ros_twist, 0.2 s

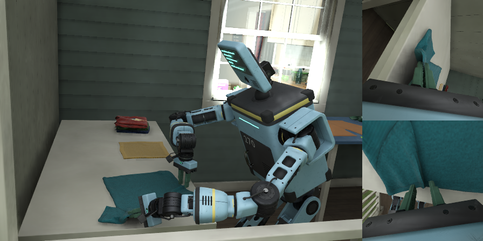R 425 -68 834, -1 0 -100, 38 -92 0, 31. L 713 154 838, 51 -70 -51, 13 -52 84, 3. Base. Camera 969 1267 1514, -34 -90 -26, -94 34 8

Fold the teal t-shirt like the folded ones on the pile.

right_twist: {linear: {x: 0.000, y: 0.005, z: -0.046}, angular: {x: 0.00, y: 0.00, z: 0.00}}
right_gripper: {position: 0.031}
left_twist: {linear: {x: 0.000, y: 0.000, z: 0.000}, angular: {x: 0.00, y: 0.00, z: 0.00}}
left_gripper: {position: 0.002}
cmd_vel: {linear: {x: 0.000, y: 0.000}, angular: {z: 0.00}}
